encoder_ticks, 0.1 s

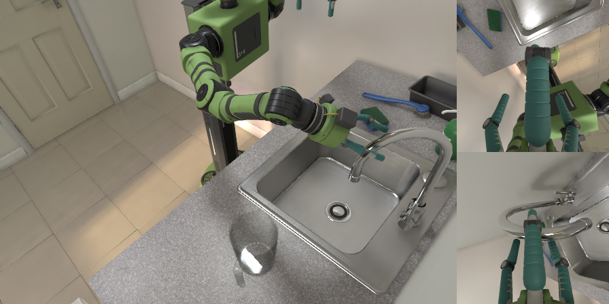R joints 88 37 -43 43 -91 69 -161, 736 -305 1227, 70 51 -50, -1 -69 -72, 63. L joints 149 -2 -118 53 153 -108 49, 414 -8 1347, 0 0 -100, 0 -100 0, 102. Torso joints 758. Camera 866 -848 1757, -52 46 -72, 74 66 -11
3045,2469,1564,2539,1008,2838,211,63,3747,2029,703,2654,3784,825,2611,102,758

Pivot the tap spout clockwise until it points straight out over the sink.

3044,2455,1563,2519,1005,2826,201,63,3747,2029,704,2655,3785,825,2611,102,758
